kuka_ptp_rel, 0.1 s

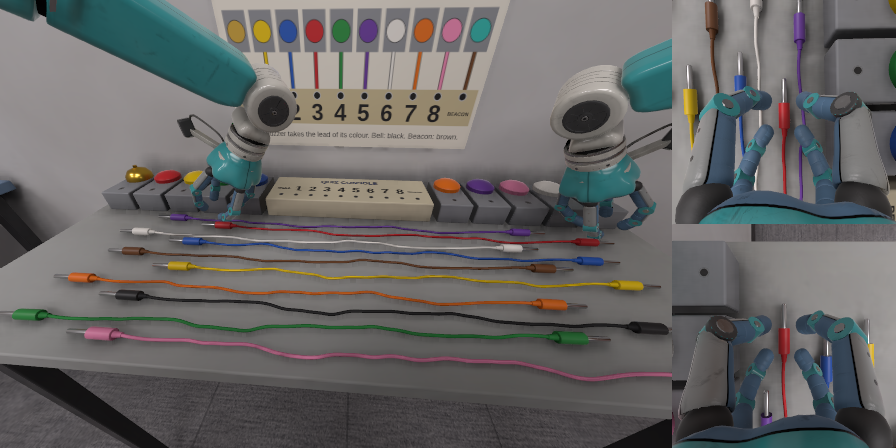R joints 78 55 -102 81 72 -83 -82, 497 -443 51, -5 -56 -83, -66 64 -39, 34, tips 0 -24 123, 23 0 123, 0 23 123, -23 0 123. L joints 88 21 -108 59 84 -85 -82, 547 216 53, 5 56 -83, 76 52 39, 34, tips 0 24 123, 24 0 123, 0 -23 123, -24 0 123. Torso joints 429. Base. Head 0 35. Camera 165 0 278, 82 0 -57, 0 -100 0

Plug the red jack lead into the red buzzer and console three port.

R: PTP_REL {A1 -0.35, A2 -0.33, A3 -0.03, A4 -0.40, A5 -0.18, A6 0.26, A7 0.06}
R: GRIP(34.3)
L: PTP_REL {A1 -0.42, A2 0.01, A3 0.10, A4 -0.25, A5 -0.23, A6 0.71, A7 -0.58}
L: GRIP(33.5)
